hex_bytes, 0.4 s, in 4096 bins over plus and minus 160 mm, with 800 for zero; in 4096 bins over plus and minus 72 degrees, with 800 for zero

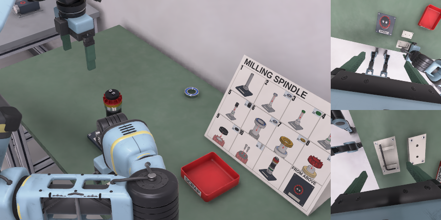R -123 934 796, 0 100 0, 77 0 63, 110. L -220 615 958, 0 100 0, 64 0 -77, 110. Base. Camera 1006, 0 64 77, 100 -1 0

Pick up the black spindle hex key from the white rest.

81D7FC8377FD7FC7FC5D18CC7D18818008007E45D1800800800
